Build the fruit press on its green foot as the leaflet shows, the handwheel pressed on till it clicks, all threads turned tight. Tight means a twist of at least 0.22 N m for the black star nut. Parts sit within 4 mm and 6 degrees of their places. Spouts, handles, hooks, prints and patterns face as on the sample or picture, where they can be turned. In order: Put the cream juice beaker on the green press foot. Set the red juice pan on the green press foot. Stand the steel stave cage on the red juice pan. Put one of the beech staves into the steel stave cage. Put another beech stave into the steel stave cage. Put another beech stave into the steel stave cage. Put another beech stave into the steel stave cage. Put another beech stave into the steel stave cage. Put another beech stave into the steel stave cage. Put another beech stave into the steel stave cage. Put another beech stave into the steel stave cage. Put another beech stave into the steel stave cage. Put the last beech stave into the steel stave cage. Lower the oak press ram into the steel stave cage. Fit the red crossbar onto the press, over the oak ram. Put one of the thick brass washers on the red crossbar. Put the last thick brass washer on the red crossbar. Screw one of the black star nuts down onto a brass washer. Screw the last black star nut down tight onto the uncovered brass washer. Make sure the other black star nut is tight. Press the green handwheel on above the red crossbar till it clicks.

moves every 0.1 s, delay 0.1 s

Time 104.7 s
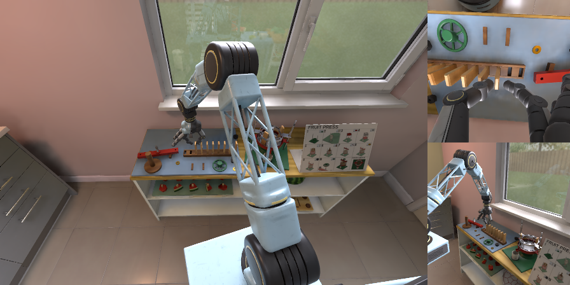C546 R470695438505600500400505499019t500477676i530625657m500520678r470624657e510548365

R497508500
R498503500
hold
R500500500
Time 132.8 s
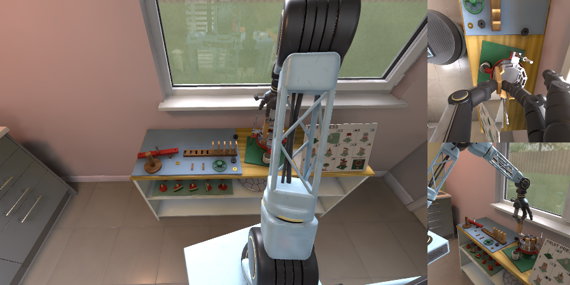C546 R578650438501600505509495599004t500485675i530598675m500513678r470598676e544522341

R522509496500507500500
R514517498500504500500
R507522499500502500500
R502519500500501500500
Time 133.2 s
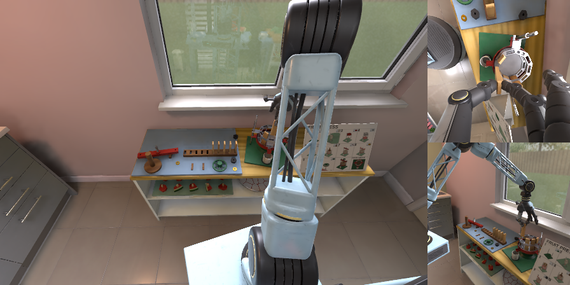C546 R588654436501600505521495598004t500485675i530598675m500513678r470598676e547524343

R501513501
hold
R500502500
hold
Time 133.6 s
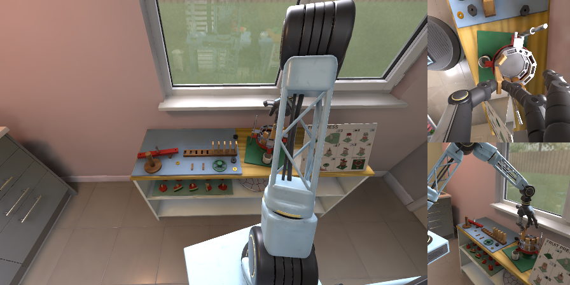C546 R589660436501600505522495597004t500485675i530598675m500513678r470598676e548526346

hold
R500504499502500500500
R500508498503501500500
R500511498
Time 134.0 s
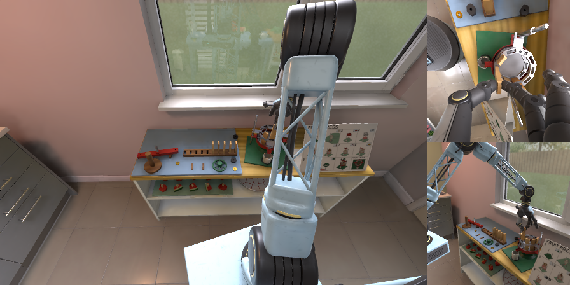C546 R589661436501600507522493597004t500485675i530598675m500513678r470598676e548526346

R499513500501500500500
R499518500
R500522500
R500524500
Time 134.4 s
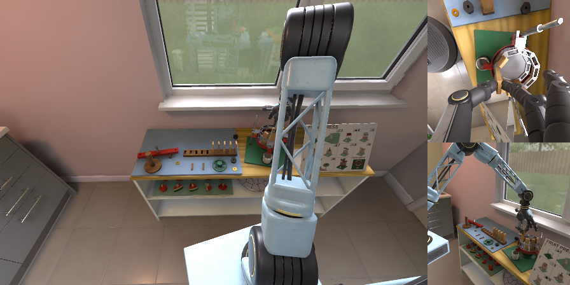C546 R589668436501600508522492597004t500485675i530598675m500513678r470598676e549528348

R500523500
R500518500
R500513499
R500510499
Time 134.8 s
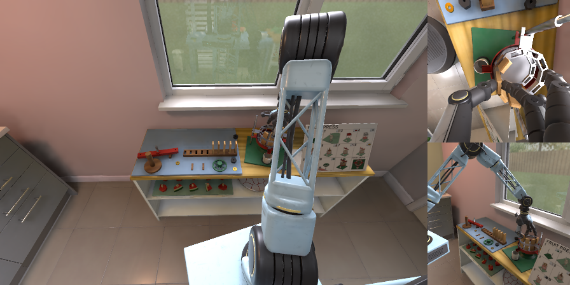C546 R589678436501600508522492597004t500485675i530598675m500513678r470598676e550532353

R500507500
R500504500
hold
hold
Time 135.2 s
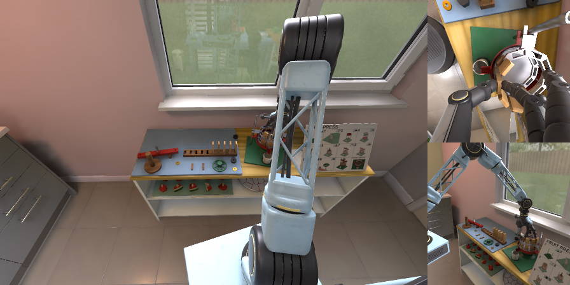C546 R589680436501600508522492597004t500485675i530598675m500513678r470598676e551533354

hold
R499501500t500510496m500483493
Rt500503499m500494498
R500501500t500499500m500501500
hold
Rt500499500
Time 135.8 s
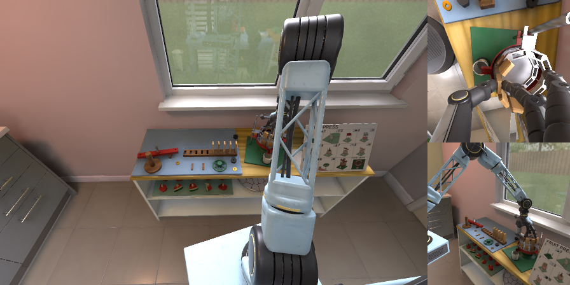C546 R589680436501600508522492597006t500484676i530598675m500514678r470598676e551533354

R500499500m500500499
R500493500t500497500m500502500
R500486500t500494500i500509495m500506500r500509495
R499481499t500493500i500515491m500506500r500516491
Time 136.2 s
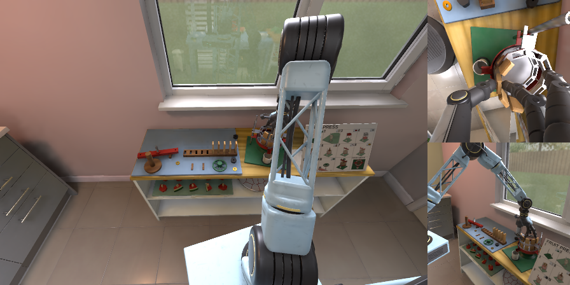C546 R589679436501600508522492597009t500483676i530598675m500515678r470597676e551533353

R495480497500502500500t500496500i500519487m500504500r500516490
R484487491500507500500i500517488m500501500r500513491
R471494484500512500500i500512491
R461500481499516499500i500507494r500508494
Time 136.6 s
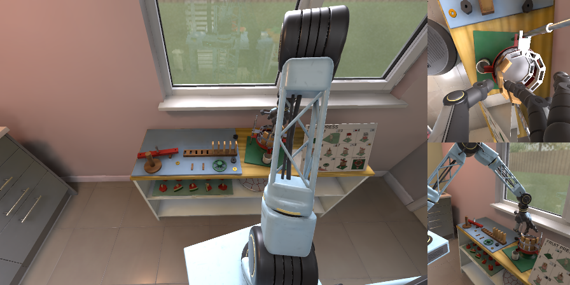C546 R586672434501600508527492596020t500477676i530617664m500521678r470613667e547528349

R457504480499518499500i500503497r500505496
R455508483499518499500i500502498r500505496
R455510485499518499500i500505496r500506495
R456510489500518499500
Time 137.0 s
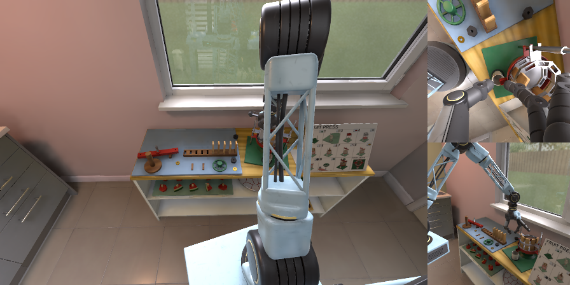C546 R568673426504600507550492586020t500477676i530621661m500521678r470620661e534525344

R456510492500518499500i500503497
R456510495500518499500
R455510498500518498500
R456510501500518498500
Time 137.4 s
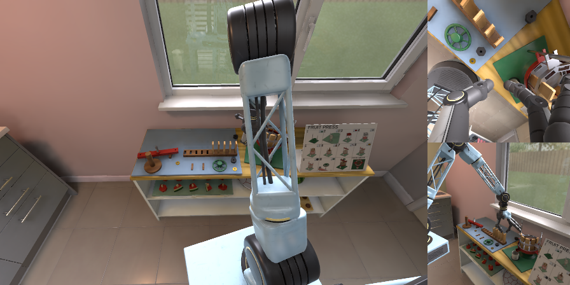C546 R549678423507600505572491569020t500477676i530625657m500520678r470625657e519526343

R456510504500518499500
R457510507501519499500
R456510509501519498500
R456510513501518498500
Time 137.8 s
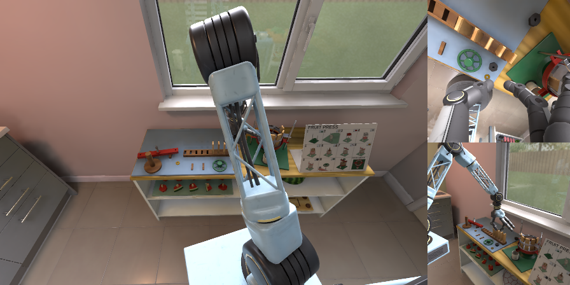C546 R530682424511599503588489546020t500477676i530625657m500520678r470625657e502531343

R456510516501518498500
R459510518502517499500
R461510519502516499500e465526504
R468509518501513499500
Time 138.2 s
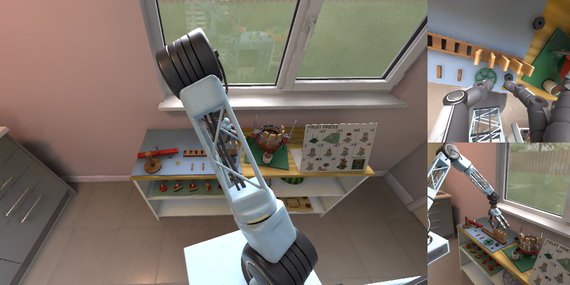C546 R511686431514599501597486520020t500477676i530625657m500520678r470625657e485541345

R474508516501510499500
R483506511501507499500
R490504507501505500500
R495502503501502500500
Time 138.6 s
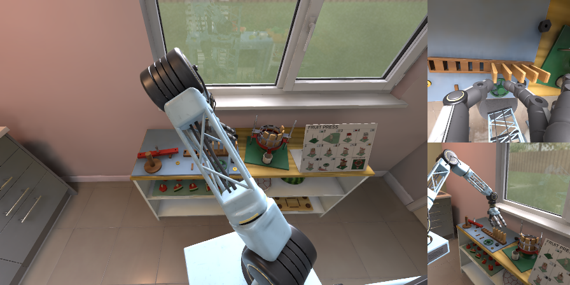C546 R499690438516599500599484503020t500477676i530625657m500520678r470625657e475550347

hold
R500500499
hold
R500501500
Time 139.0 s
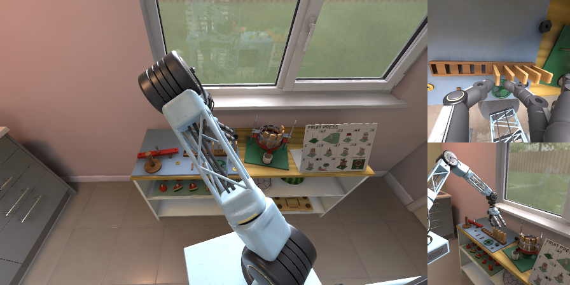C546 R498690438517599500599483501020t500477676i530625657m500520678r470625657e474551348

R500506500
R500513500
R499516500
R498514500
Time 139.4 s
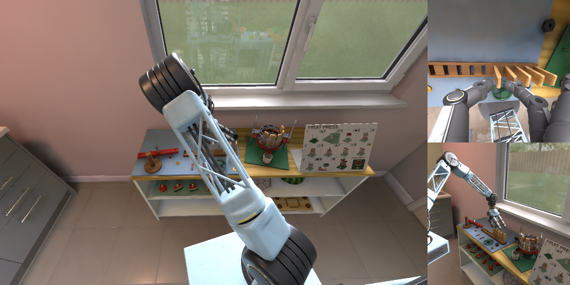C546 R498695438517599500599483501020t500477676i530625657m500520678r470625657e473554349

R497510499
R496507499
hold
R499501500
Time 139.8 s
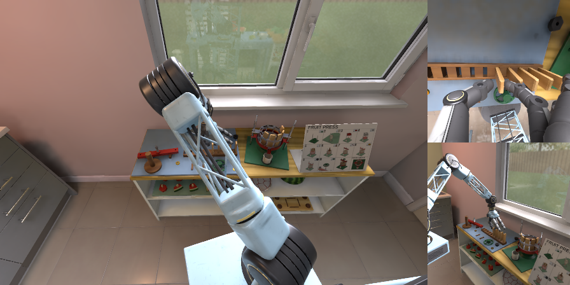C546 R496698438517599500599483501020t500477676i530625657m500520678r470625657e472556350

hold
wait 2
Rt500503500m500497500
Rt500505500m500495500
hold
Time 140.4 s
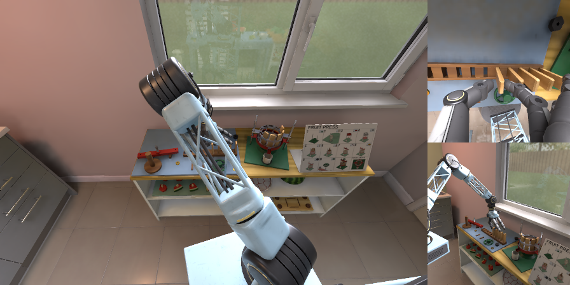C546 R496698438517599500599483501016t500479676i530625657m500518678r470625657e472556350

Rt500505500m500495500
Rt500505500m500495500
Rm500495500
Rt500501500m500497499
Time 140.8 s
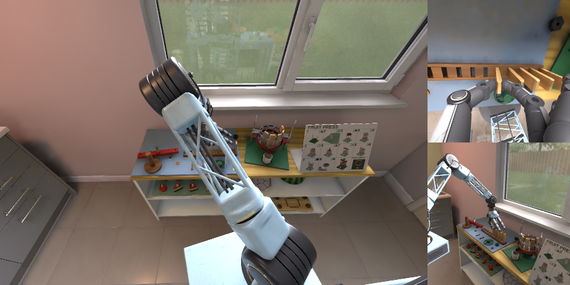C546 R496698438517599500599483501007t500484676i530625657m500514678r470625657e472556350

Rt500506497i500495504m500489495r500497502
Rt500511495i500493506m500481491r500493506
Rt500513494i500493506m500479490r500493506
R500495500t500514494i500492506r500492506
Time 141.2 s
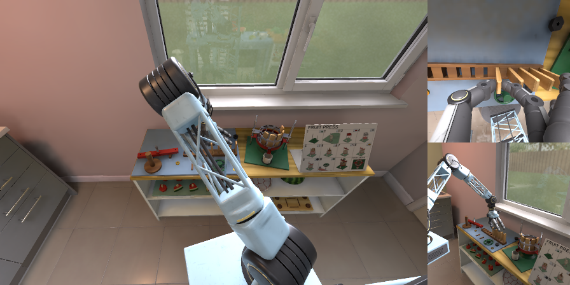C546 R496698438517599500599483501004t500485675i530620661m500513678r470620661e472556350

R499488500i500492506r500492506
R499480500i500492506r500492506
R499474500i500492505r500492505
R502466501i500492505r500492505
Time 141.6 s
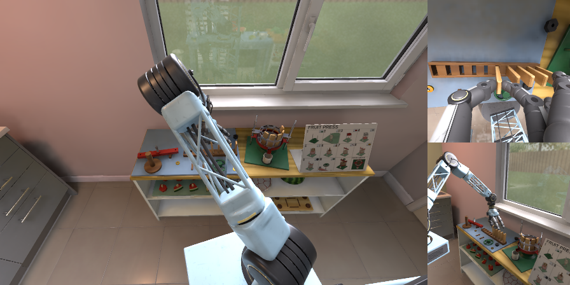C546 R496692438516599500599484501004t500485675i530611668m500512677r470611668e472553348

R506459501i500492505r500492505
R509457502i500492505r500492504
R511462502499500501500
R515470503
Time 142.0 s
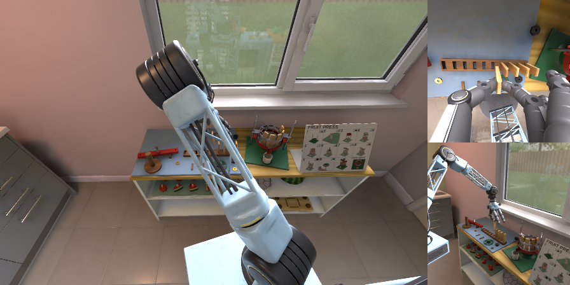C546 R499675439516599501599484501004t500485675i530601674m500512677r470601674e476545343

R524477504500499501500r500495502
R534481506500499501500
R544482507499499501500
R549483509499499502500
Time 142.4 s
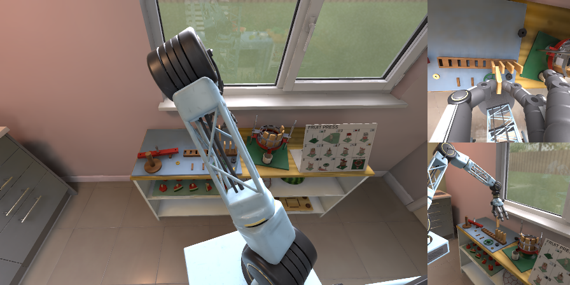C546 R510665441514599500599486503004t500485675i530599675m500512677r470595676e484539342

R551482509500499502500
R552482508500498502500
R551483508500498502500
R552487509500499502500
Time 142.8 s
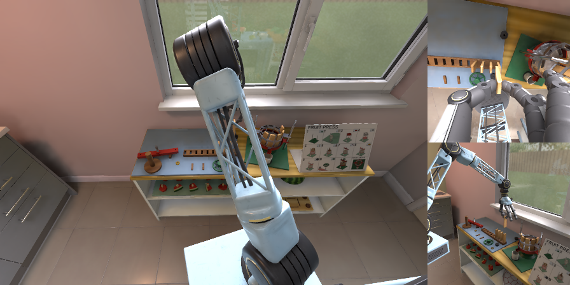C546 R533657444511599500599489505004t500485675i530599675m500512677r470595676e497534345

R553490509500499502500e525501513
R553492509500498502500
R552493509
R549494507500499501500
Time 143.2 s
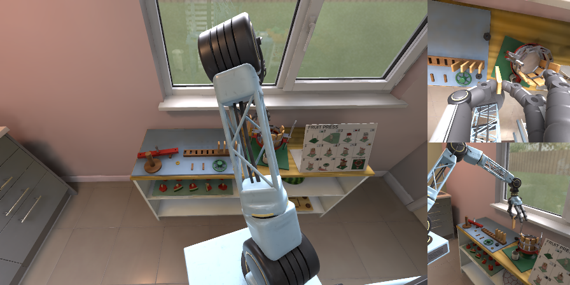C546 R556653448508600500599492508004t500485675i530599675m500512677r470595676e509534350

R542495507500499502500
R533498505
R525502504500499501500
R516508503
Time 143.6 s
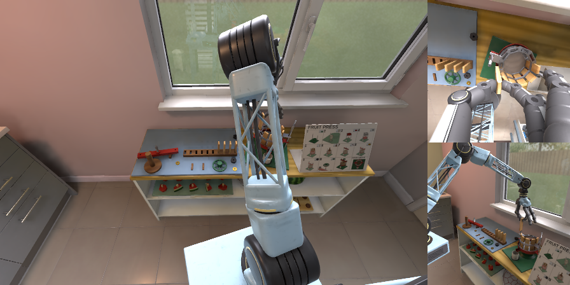C546 R572652450506600500599494509004t500485675i530599675m500512677r470595676e519536356

R510516502
R504520500
R500516500
R500509500
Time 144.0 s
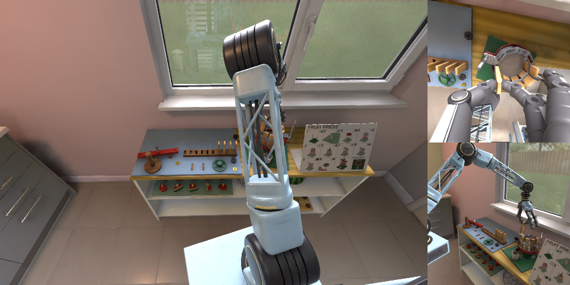C546 R576658451505600500599495510004t500485675i530599675m500512677r470595676e522539359

hold
hold
hold
R500504499501500499500
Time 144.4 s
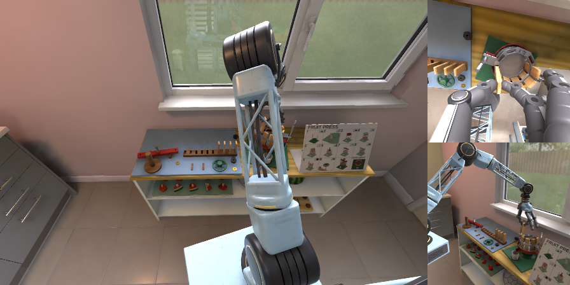C546 R576660451506600500599494509004t500485675i530599675m500512677r470595676e522540360

R499509498
R499512499
R500513500
R501518500
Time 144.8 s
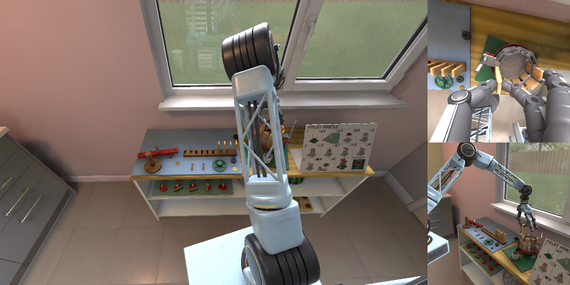C546 R576664451506600501599494509004t500485675i530599675m500512677r470595676e522540361

R500522500
R499524500
R500523500
R500518499
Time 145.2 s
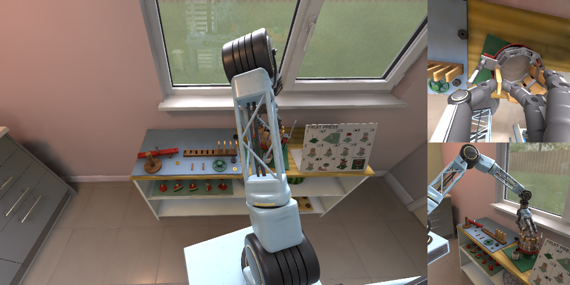C546 R576673451506600501599494509004t500485675i530599675m500512677r470595676e522544364

R500512499
R500509499
R500508500
hold
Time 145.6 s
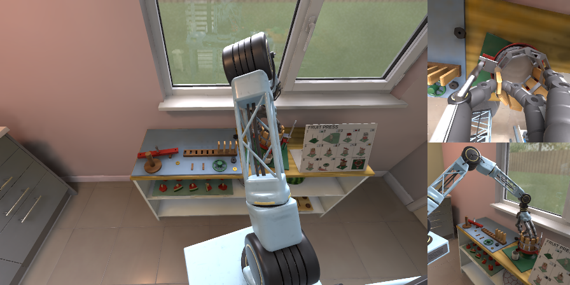C546 R576679450506600501599493509004t500485675i530599675m500512677r470595676e522546367

R499501500
hold
R500500500
Rt500510496m500484493
R500501500t500503499m500495498
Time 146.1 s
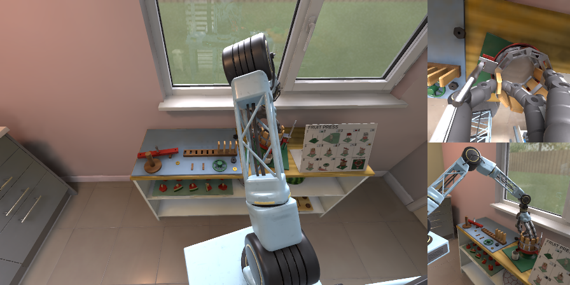C546 R576680451506600501599493509004t500485675i530599675m500513677r470595676e522547367

Rt500499500m500501500
R500501500
Rt500499500
Rt500499500m500500499
R500499500t500497500m500502500
R500493500t500494500i500508495m500506500r500510495
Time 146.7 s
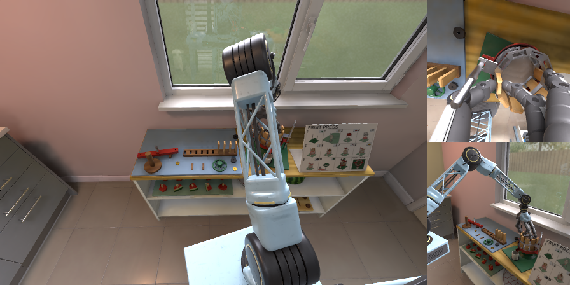C546 R576680451506600501599493509008t500483676i530599675m500515678r470595676e522547367

R500486500t500494500i500515491r500519489
R500480500t500496500i500516490r500520488
R500477500i500514490r500518488
R500469500i500509493r500511492
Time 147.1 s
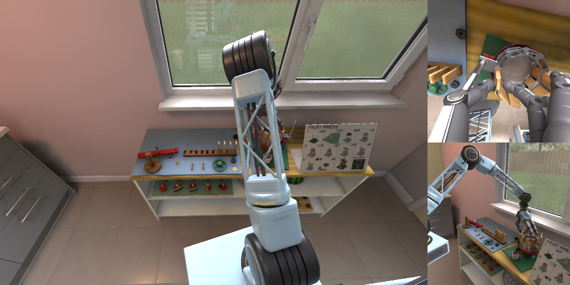C546 R576674451506600501599493509019t500477676i530614666m500520678r470613666e522544364

R497463498i500508493r500508494e494486485
R484474490500500499500i500506495r500505496
R468492482500501498500i500503497
R458509478i500504496
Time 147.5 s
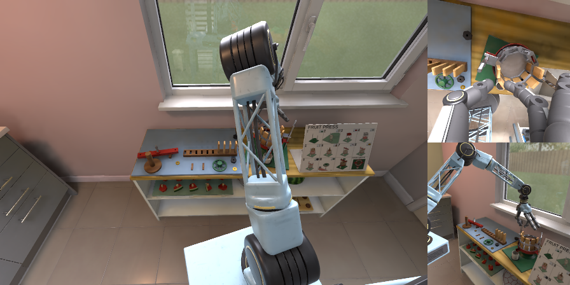C546 R573662449507600502599493509020t500477676i530621660m500521678r470624658e519538359

R455518478499502498500i500503497
R454523482499502498500i500504496
R452523485500502498500
R451523488500501498500
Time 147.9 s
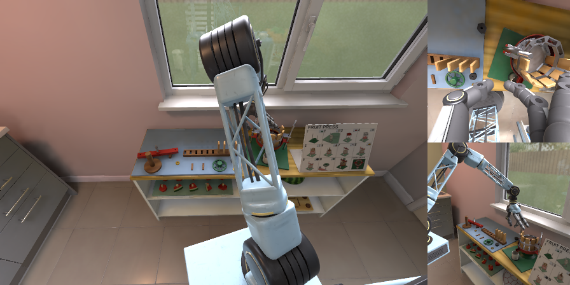C546 R554668440510600501599490507020t500477676i530622660m500521678r470625657e507536352

R451523490500501498500
R450523494499502498500i500503497
R450522498500502498500
R451522501500501498500
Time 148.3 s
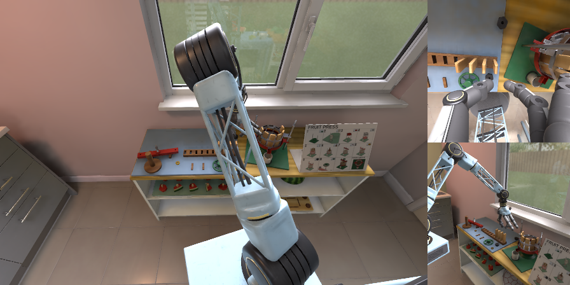C546 R533678436513599501599487504020t500477676i530622660m500521678r470625657e494539349

R455521502500501499500
R463517504500501499500
R470513504500501499500i500503497
R479510503
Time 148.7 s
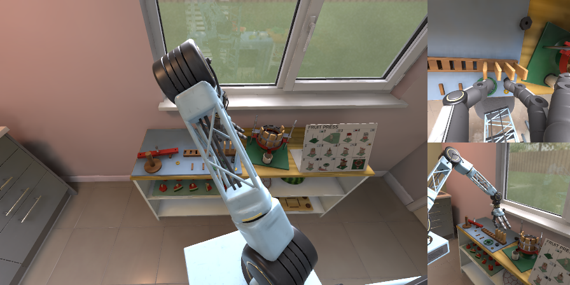C546 R512688438516599500599484502020t500477676i530621660m500521678r470625657e479548349

R487506502
R495503501i500503497
hold
Ri500503497
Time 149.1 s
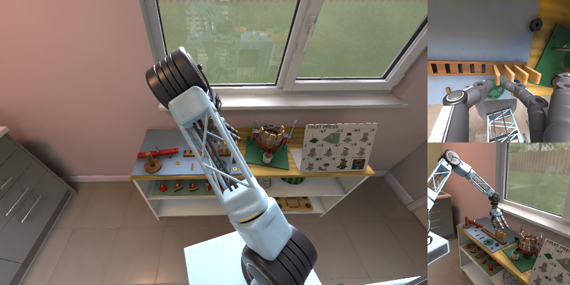C546 R507690438516599500599484502020t500477676i530620661m500521678r470625657e478550350

Ri500503497
R501501500i500503497
R501506500500499500500i500507494
R500512500500497500500
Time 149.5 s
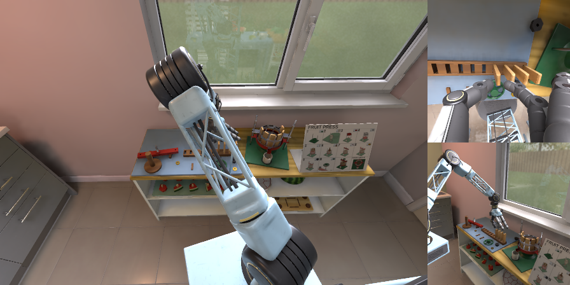C546 R507690438516599500599484502020t500477676i530617663m500521678r470625657e478550350

R499515500500497500500i500508493
R499514500i500503497
R497511499
R495507499
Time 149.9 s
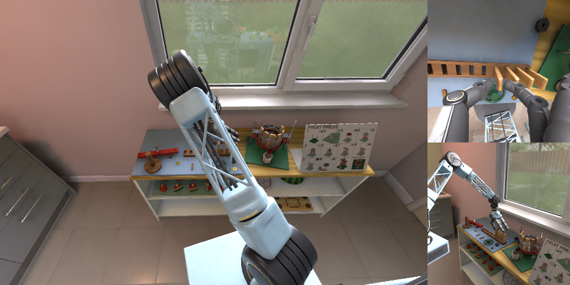C546 R507696438516599501599484505020t500477676i530625657m500521678r470625657e478553352

hold
R499501500
hold
hold
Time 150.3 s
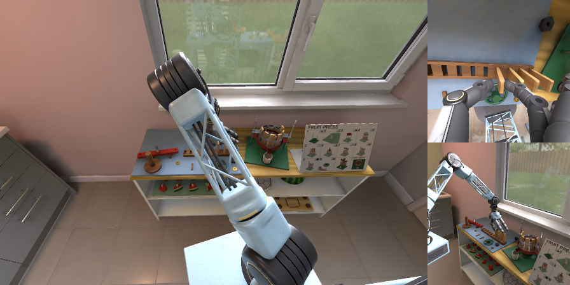C546 R506698438516599501599484505020t500477676i530625657m500521678r470625657e477554352

Rt500501500m500499500
Rt500504500m500496500
hold
Rt500504500m500496500
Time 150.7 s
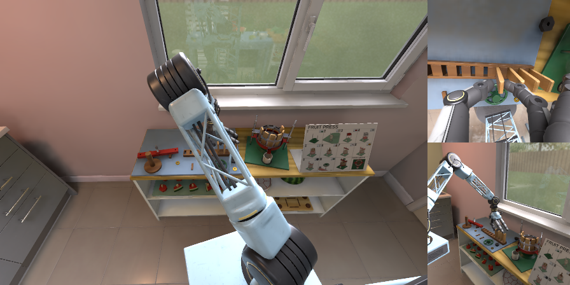C546 R506698438516599501599484505016t500479676i530625657m500519678r470625657e477554352

Rt500504500m500495500
Rt500504500
Rt500504500m500495500
Rt500499500m500499500
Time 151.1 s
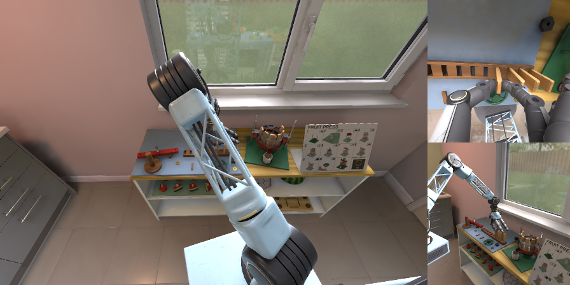C546 R506698438516599501599484505008t500483676i530625657m500514678r470625657e477554352

Rt500504498i500498502m500492496r500499501
Rt500509496i500493506m500484493r500495504
R500498500t500514494m500479490r500491508
R500492500i500492506m500481491e497498496
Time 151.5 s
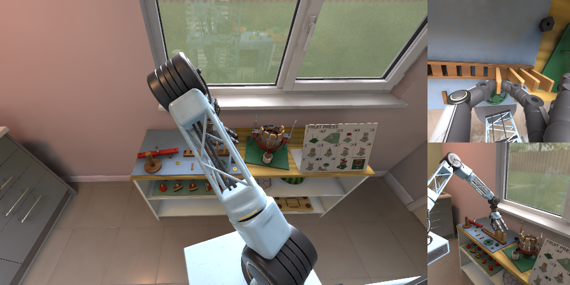C546 R506698438516599501599484505004t500484675i530620661m500512677r470620661e477554352

R499485500i500492506r500492506
R498479500i500492506r500492506
R500473501i500492505r500492506
R504465504500501500500i500492505r500492505
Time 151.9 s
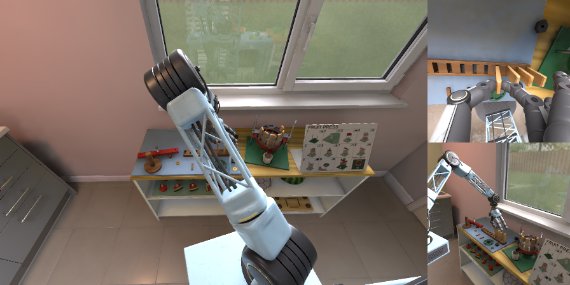C546 R505691438516599501599484505004t500484675i530612667m500512677r470612668e476551350

R508458508i500492505r500497502
R513455512500502500500i500492505r500499501
R518457516500503501500i500492504r500498501
R526466523500505501500r500499501
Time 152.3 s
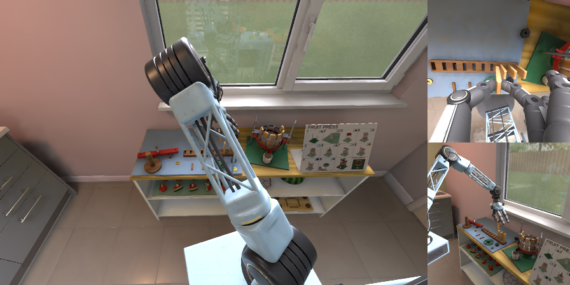C546 R509673442516599501599484502004t500484675i530602673m500512677r470608670e480544345

R534476529500506501500i500496502r500501499
R538482531500507501500i500496502
R539482530500507501500
R541483528501508502500
